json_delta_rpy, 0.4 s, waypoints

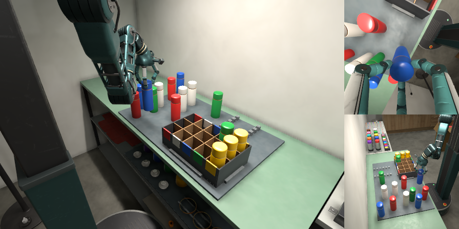R 376 265 264, 0 0 -100, -99 12 0, 47, tips 0 -32 152, 28 16 152, -27 15 152. Base. Camera -94 -522 632, 54 66 -52, 78 -63 0

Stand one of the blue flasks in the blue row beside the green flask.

{"arm": {"position": {"x": 53.4, "y": -141.9, "z": 12.5}, "rotation": {"roll": 0.0, "pitch": 0.4, "yaw": -7.4}, "grip": 0.22, "thumb": {"thumb_x": 0.0, "thumb_y": 13.4, "thumb_z": -4.9}, "index": {"index_x": -18.1, "index_y": -10.5, "index_z": -7.3}, "middle": {"middle_x": 17.9, "middle_y": -10.3, "middle_z": -7.3}}, "base": {"forward": -0.1, "left": 0.0, "turn_left": 0.0}}
